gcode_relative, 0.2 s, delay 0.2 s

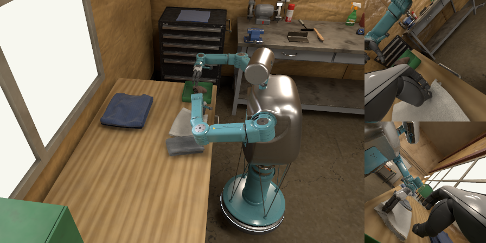R 501 -312 977, 6 67 -74, 6 74 67, 51, tips 15 14 124, 21 80 126, 4 80 125. L 428 -140 848, -1 0 -100, 9 100 0, 0, tips 16 -42 122, 21 -57 125, 3 -52 123. Base. Camera 299 1286 1979, 14 -76 -64, -98 -19 1

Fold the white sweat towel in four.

T1 G91 G1 X0.0 Y0.0 Z0.0 A0.0 B0.0 C0.0 S51.5
T2 G91 G1 X0.2 Y3.7 Z12.9 A-0.3 B0.0 C0.0 S0.0
T2 M100 (middle) 0.2 1.5 -0.7
